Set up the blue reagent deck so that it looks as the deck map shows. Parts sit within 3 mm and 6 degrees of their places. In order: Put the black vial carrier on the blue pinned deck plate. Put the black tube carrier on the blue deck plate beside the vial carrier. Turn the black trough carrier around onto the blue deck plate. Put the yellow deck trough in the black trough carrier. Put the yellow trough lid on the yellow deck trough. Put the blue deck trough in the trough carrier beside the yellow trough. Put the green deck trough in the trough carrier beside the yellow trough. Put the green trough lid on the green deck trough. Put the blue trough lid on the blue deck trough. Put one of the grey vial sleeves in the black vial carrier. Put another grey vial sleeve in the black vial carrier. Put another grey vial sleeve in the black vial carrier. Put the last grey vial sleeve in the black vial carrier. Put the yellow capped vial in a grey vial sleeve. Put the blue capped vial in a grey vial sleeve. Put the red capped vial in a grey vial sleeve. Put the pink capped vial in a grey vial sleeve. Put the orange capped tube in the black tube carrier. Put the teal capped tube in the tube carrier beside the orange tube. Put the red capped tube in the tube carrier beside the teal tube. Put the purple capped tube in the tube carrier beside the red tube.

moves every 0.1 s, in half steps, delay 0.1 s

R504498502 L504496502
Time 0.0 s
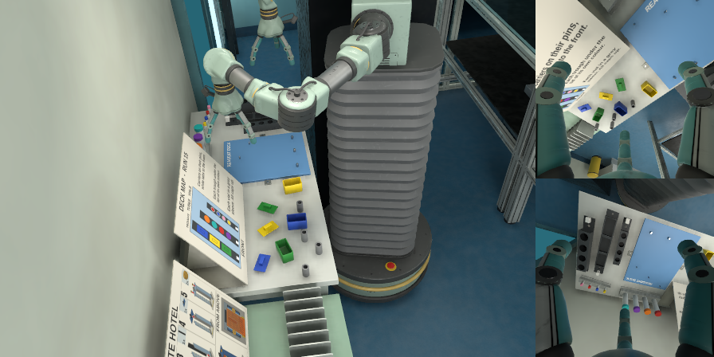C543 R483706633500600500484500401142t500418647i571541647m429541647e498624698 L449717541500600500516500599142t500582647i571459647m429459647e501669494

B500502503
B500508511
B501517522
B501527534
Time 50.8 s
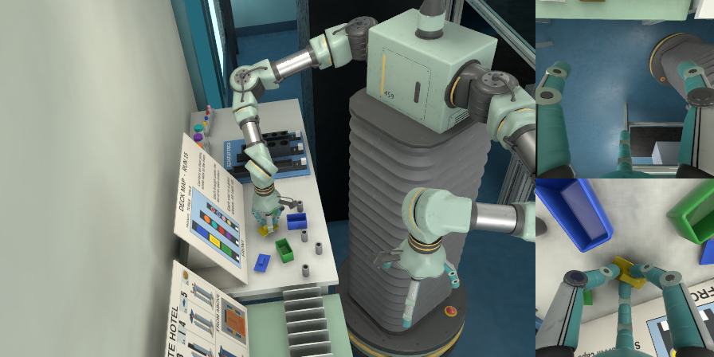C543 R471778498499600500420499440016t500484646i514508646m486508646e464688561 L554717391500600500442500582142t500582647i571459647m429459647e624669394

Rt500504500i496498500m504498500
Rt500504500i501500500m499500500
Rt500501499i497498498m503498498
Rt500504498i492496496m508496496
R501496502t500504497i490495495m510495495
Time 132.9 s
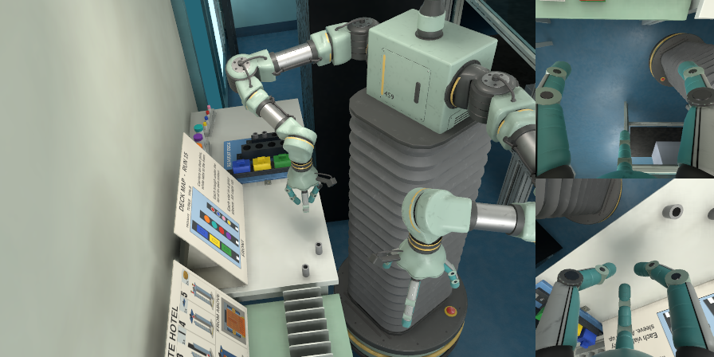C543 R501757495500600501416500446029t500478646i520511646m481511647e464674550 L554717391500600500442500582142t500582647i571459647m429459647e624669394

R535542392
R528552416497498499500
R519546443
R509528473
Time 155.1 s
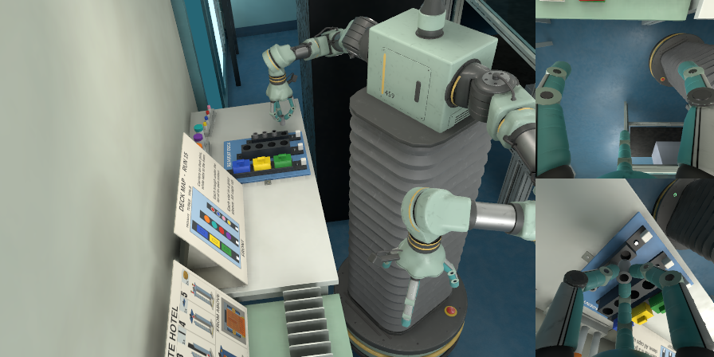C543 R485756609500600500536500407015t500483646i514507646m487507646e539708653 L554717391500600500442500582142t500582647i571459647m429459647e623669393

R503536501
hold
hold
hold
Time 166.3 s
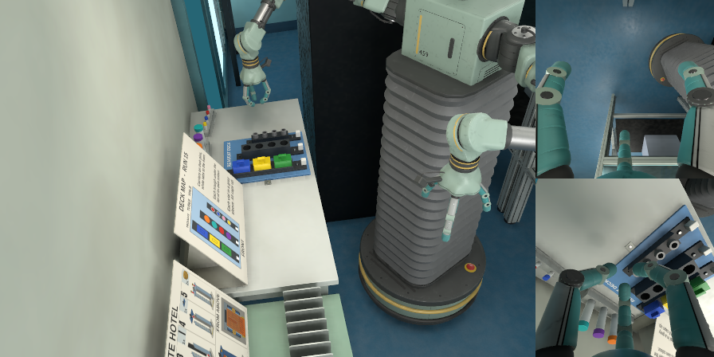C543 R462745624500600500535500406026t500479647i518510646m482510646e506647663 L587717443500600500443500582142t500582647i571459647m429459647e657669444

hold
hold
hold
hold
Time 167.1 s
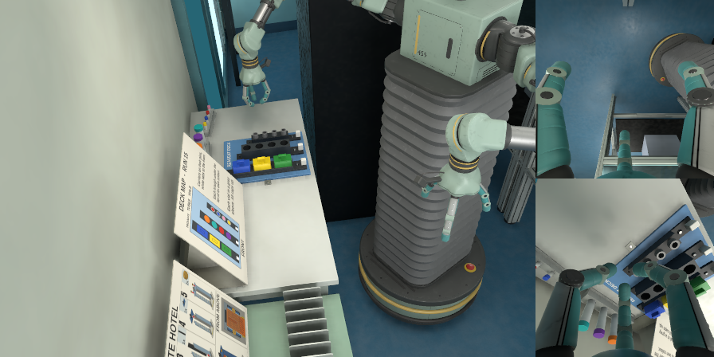C543 R462745624500600500535500406026t500479647i518510646m482510646e507646663 L587717443500600500443500582142t500582647i571459647m429459647e657669445

B502498504
B508490517
B518479535
B527469552
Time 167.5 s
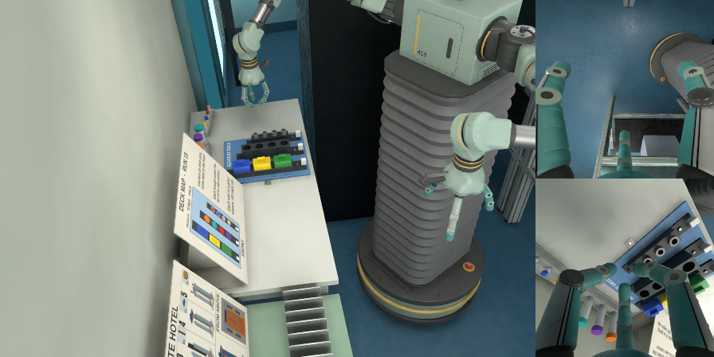C543 R460743620499600500538500407026t500479647i518510646m482510646e504646662 L591717442500600500441500581142t500582647i571459647m429459647e658669446

B532463562
B533462564
B530466557
B523474543
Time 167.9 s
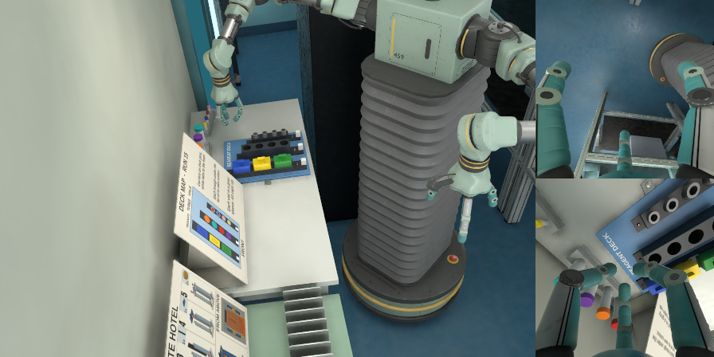C543 R435745596501600500553500415026t500479647i518510646m482510646e476647645 L593717442501600500428500570142t500582647i571459647m429459647e661669456

B512486524
hold
hold
hold
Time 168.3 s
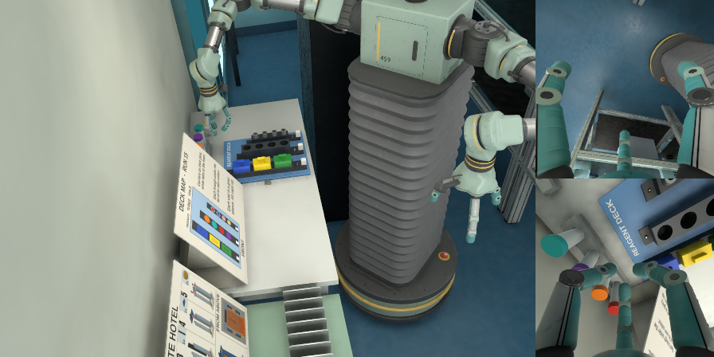C543 R429744585500600500558500418026t500479647i518510646m482510646e463646636 L597717442500600500424500565142t500582647i571459647m429459647e665669462

hold
hold
hold
hold
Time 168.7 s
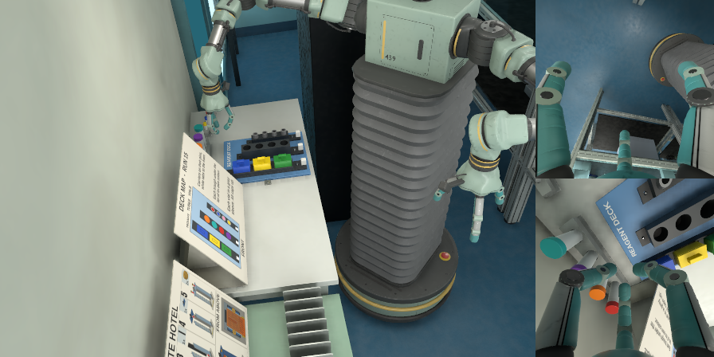C543 R430744586500600500558500418026t500479647i518510646m482510646e463646635 L597717442500600500424500565142t500582647i571459647m429459647e664669462

hold
hold
hold
hold
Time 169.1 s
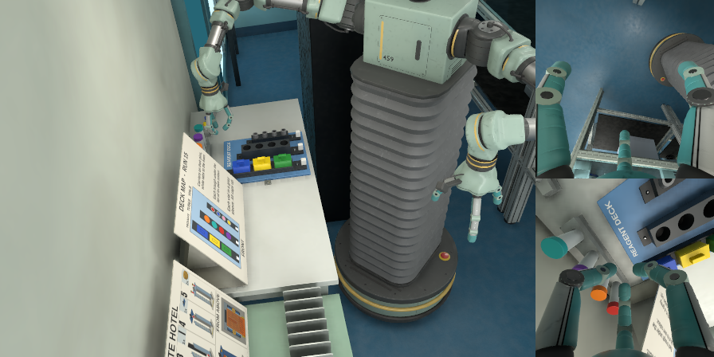C543 R430744586500600500558500418026t500479647i518510646m482510646e463646635 L597717442500600500424500565142t500582647i571459647m429459647e664669462

hold
hold
R497496506
R494490513500502502500
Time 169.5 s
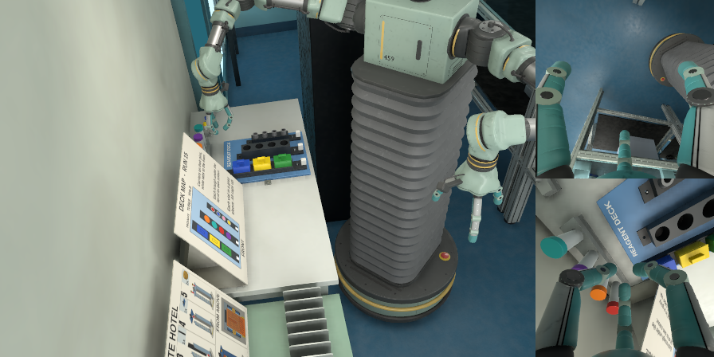C543 R430744586500600500558500418026t500479647i518510646m482510646e463646635 L597717442500600500424500565142t500582647i571459647m429459647e664669462

R489482522500502504500
R481476527501504506500
R476472535501504506500e505486511
R469470542503506508500
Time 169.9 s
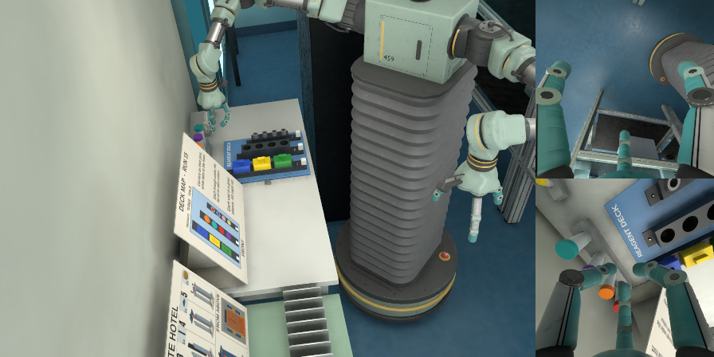C543 R427742589498600500556501417026t500479647i518510646m482510646e464646638 L597717442500600500424500565142t500582647i571459647m429459647e664669462

R466466551503506508500
R463462557503508510500e511484527
R462458565501508510500e512486533
R463456573503510510500e514484535
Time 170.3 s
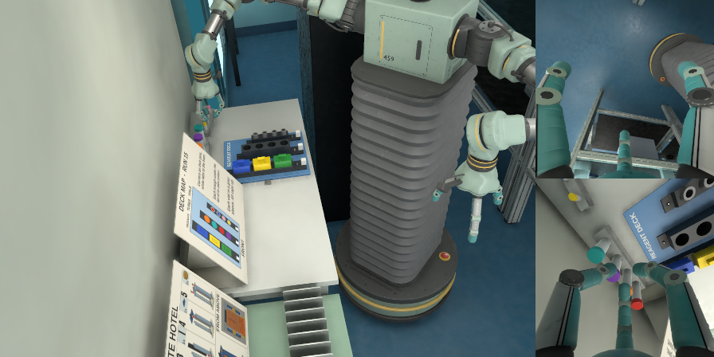C543 R420736598493600502553505415026t500479647i518510646m482510646e465643643 L597717442500600500424500565142t500582647i571459647m429459647e664669462

R463456579503510510500e517486538
R466458585503512508500e517492540
R469462589503512508500e520496544
R473466592503512506500e520500546
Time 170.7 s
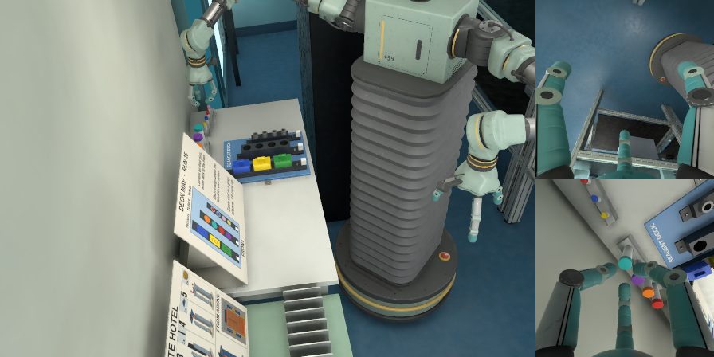C543 R413729612488599503547509412026t500479647i518510646m482510646e469641651 L597717442500600500424500565142t500582647i571459647m429459647e664669462

R477470593501512506500e520502546
R483478593500512504500
R489486590500512504500
R497494587500510502500
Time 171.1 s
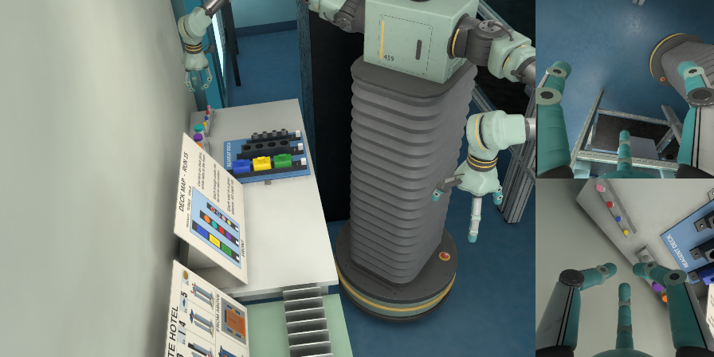C543 R409725628485599505540510409026t500479647i518510646m482510646e473641661 L597717442500600500424500565142t500582647i571459647m429459647e664669462

R500500583500510500500
R505508576500508496500e515532536
R508516566497508494500e512536531
R511522555497504494500e510544529
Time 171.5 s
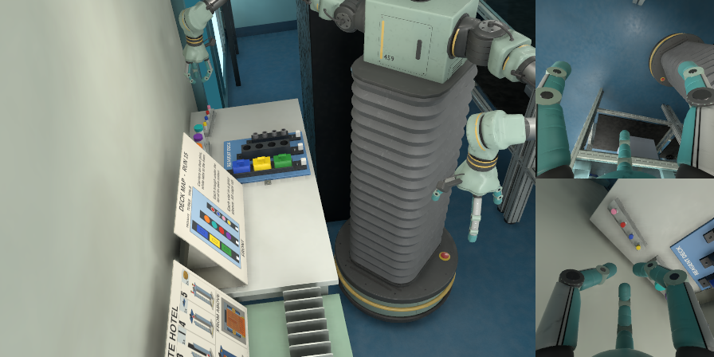C543 R408725642486599505535509407026t500479647i518510646m482510646e477646669 L597717442500600500424500565142t500582647i571459647m429459647e664669462

R512528545497504494500e509548525
R512532535497500494500e504552520
R513534523497498492500e501552512
R512536513497496492500e499552506
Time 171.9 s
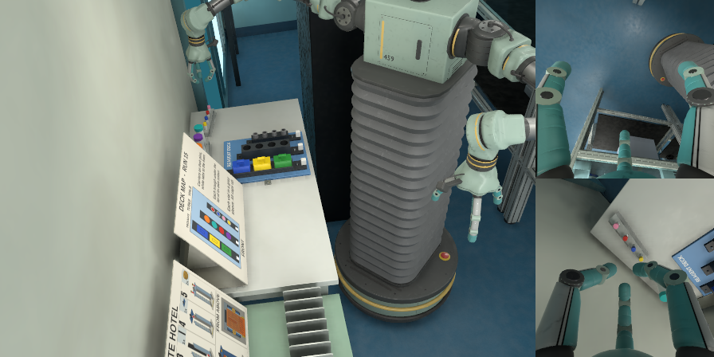C543 R410731650490599502533506406026t500479647i518510646m482510646e479653674 L597717442500600500424500565142t500582647i571459647m429459647e664669462

R510536503497494492500e494554501
R507534493497494492500e489554495
R506530485497492492500e488548487
R505526479497490494500
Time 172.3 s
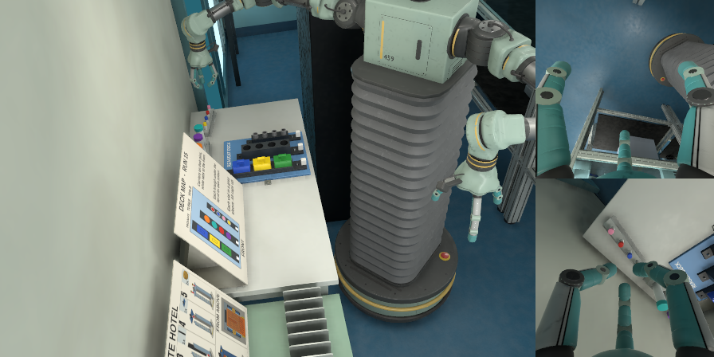C543 R411738650495600500537502407026t500479647i518510646m482510646e479661675 L597717442500600500424500565142t500582647i571459647m429459647e664669462

R503522473497488494500
R498516470500488496500
R498512468500488496500e481532474 L504498501
R496506468500488498500e483524474
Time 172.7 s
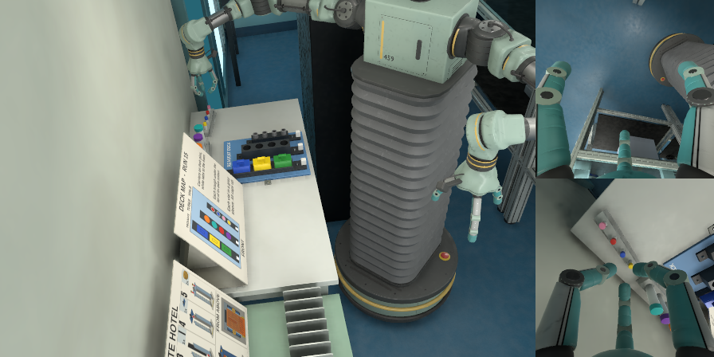C543 R411742645499600499543499410026t500479647i518510646m482510646e477668672 L597717442500600500424500565142t500582647i571459647m429459647e664669462

R494502466500488498500e482514472
R494500465500488498500e480516468
R492496469502488500500e482512470
R493492473502488500500e482506472
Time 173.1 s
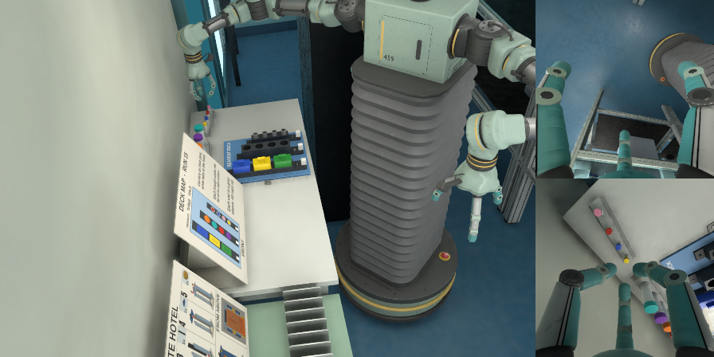C543 R409743639500600498550498413026t500479647i518510646m482510646e474671667 L597717442500600500424500565142t500582647i571459647m429459647e664669462

R493492475502490500500
R493490479500492500500
R496490482500494502500
R496490484500494502500
